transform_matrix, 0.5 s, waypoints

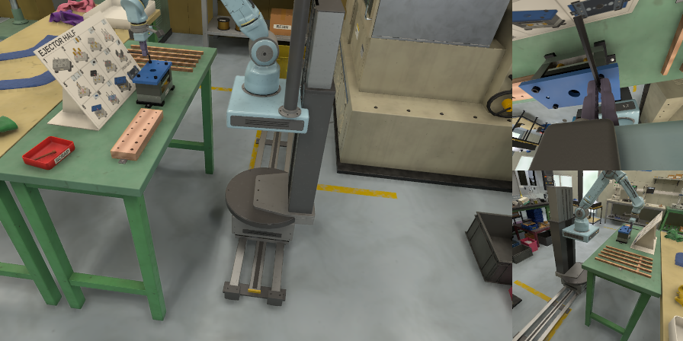R 542 7 976, -6 1 -100, -7 -100 -1, 5. Base. Camera 17 1475 1597, 2 -78 -63, -100 -7 4
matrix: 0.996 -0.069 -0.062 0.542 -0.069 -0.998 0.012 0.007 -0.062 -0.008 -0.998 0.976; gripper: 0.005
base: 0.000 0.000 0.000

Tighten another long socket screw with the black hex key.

matrix: 0.913 -0.405 -0.052 0.541 -0.403 -0.914 0.038 0.001 -0.063 -0.013 -0.998 0.974; gripper: 0.000
